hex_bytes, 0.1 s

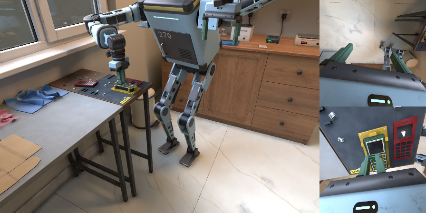R -218 469 1045, 1 100 0, 47 0 88, 17. L 215 195 790, 0 100 0, -76 0 65, 110. Base. Camera 1288, -1 52 85, 100 3 0

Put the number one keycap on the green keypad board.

91B84F7F77FF8037E0CEC800800800800800800000800800800
